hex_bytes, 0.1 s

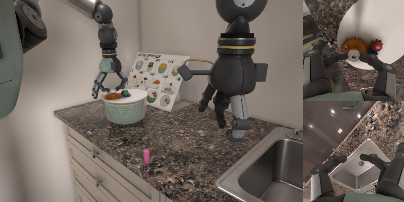R 139 186 370, -2 100 1, -1 -1 100, 30, tips 0 -25 129, 23 103 129, 0 22 131, -23 102 130. L -174 239 885, 0 100 1, 90 -1 43, 24, tips 0 23 128, 23 -77 145, 0 -19 130, -23 -79 144. Base. Camera 386, -1 31 95, 100 2 0

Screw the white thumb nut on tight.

800800800800800800C1E8008008008008008008008008008008008008028078008017F6AB5ED1800800800800800800800800800800800800800800800
